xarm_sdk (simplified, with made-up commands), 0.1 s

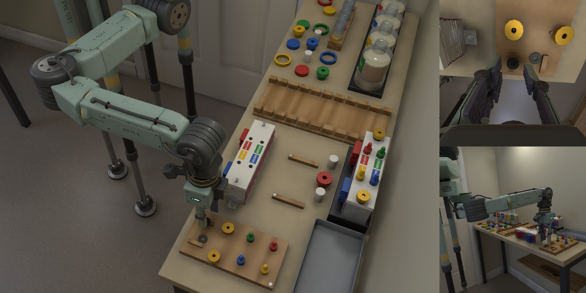R 679 -237 67, 0 0 -100, 50 -87 0, 32. Base. Camera 1058 -512 889, -48 40 -78, 65 76 -1
arm.set_servo_cartesian([679.3, -237.1, 66.7, 180.0, 0.1, 29.9])
arm.set_gripper_position(230)
base.move(0.0, 0.0, 0.0)

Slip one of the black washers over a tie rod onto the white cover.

arm.set_servo_cartesian([678.0, -238.6, 53.7, 180.0, 0.1, 26.4])
